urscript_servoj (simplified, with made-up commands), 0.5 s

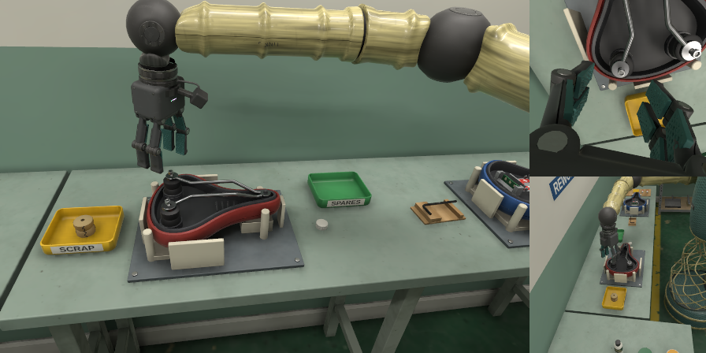R joints 94 -9 90 70 93 87 -151, 711 375 151, 3 5 -100, -76 65 1, 66. Torso joints 598. Camera 87 383 511, 78 -27 -56, -30 -95 5
servoj([1.6465, -0.1625, 1.5631, 1.2150, 1.6288, 1.5210, -2.6282])
rq_move(105)
set_torso([0.598])

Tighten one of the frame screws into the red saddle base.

servoj([1.6258, -0.1596, 1.5443, 1.2219, 1.6145, 1.4990, -2.6251])
rq_move(208)
